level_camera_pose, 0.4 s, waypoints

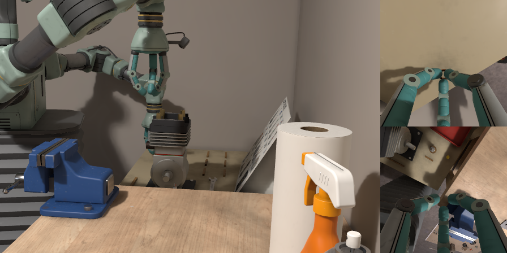R -95 145 1120, 0 100 0, -10 0 -100, 16, tips 0 -16 147, 14 9 147, -14 8 146. L -127 454 1706, 0 100 0, -26 0 -96, 8, tips 0 10 147, 10 -6 147, -13 -7 147. Base. Camera 494, 1 21 98, 100 -3 0
R476536530500600500490500400016t500500500i500500500m500500500 L468613677500600500474500404008t500500500i500500500m500500500 B500500500

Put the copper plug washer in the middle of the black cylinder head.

L474583649500600500480500402000t500490495i487508493m513507493
